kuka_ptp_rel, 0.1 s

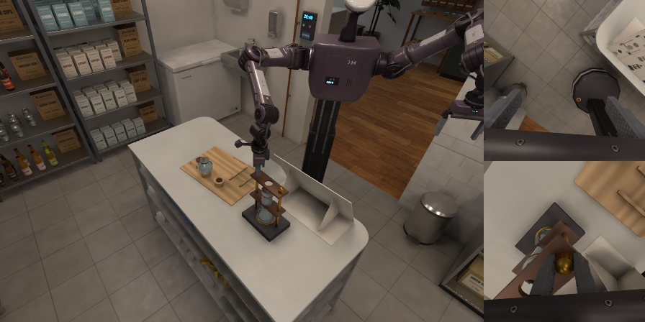R joints 108 37 -132 77 -62 20 -152, 571 -304 285, 0 -1 -100, -98 -21 0, 23. L joints -23 139 23 91 -79 43 115, 483 394 534, 0 0 -100, 0 -100 0, 110. Torso joints 921. Base. Camera 1440 -170 1087, -74 -18 -65, -23 97 0

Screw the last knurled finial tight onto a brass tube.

R: PTP_REL {A1 -1.19, A2 0.75, A3 2.42, A4 -0.41, A5 -1.74, A6 -1.26, A7 9.84}
R: GRIP(11.7)
L: PTP_REL {A1 0.06, A2 -0.03, A3 0.00, A4 0.05, A5 -0.02, A6 -0.02, A7 0.01}
